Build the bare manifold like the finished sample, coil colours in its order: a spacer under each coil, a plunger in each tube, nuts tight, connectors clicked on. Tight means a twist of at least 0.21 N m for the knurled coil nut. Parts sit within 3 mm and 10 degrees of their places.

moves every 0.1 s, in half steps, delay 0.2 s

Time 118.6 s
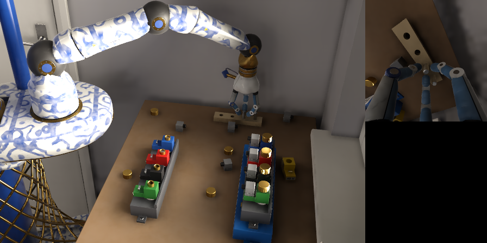C535 R553722581500600500595500531021t500482646i516509647m484509647e479628563

Rt500505500i495497500m505497500
Rt500505500i495497500m505497500
Rt500501500i498498499m502499499
Rt500503498i494496496m506496496
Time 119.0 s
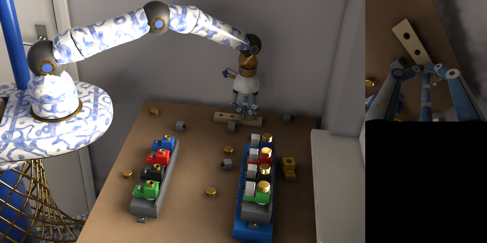C535 R553722581500600500595500531010t500488647i511507648m489507647e479628563

Rt500507496i490494493m510494493
Rt500509495i488493492m512493493
R500496500i489494493
R500480500m510494494
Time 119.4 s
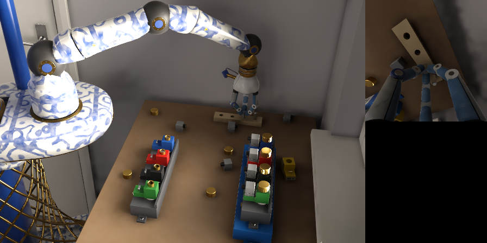C535 R553722581500600500595500531008t500488647i510505647m490506646e479628563

R497464497
R483462482
R465470461
R446472435
